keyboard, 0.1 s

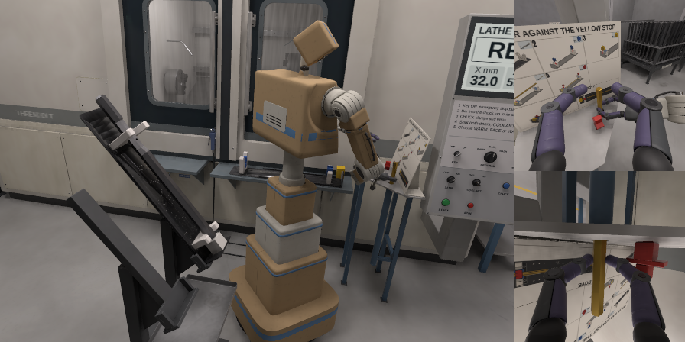R 741 694 1568, 80 36 48, -51 1 86, 17, tips 0 -17 146, 0 16 147. L 644 506 1645, 79 17 -58, -59 0 -81, 36, tips 0 27 146, 0 -26 147. Base. Camera 1525, 2 40 92, 100 -4 0

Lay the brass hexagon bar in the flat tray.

R> r1 s1 x17 thumb 0 11 -7 index 0 -16 -11
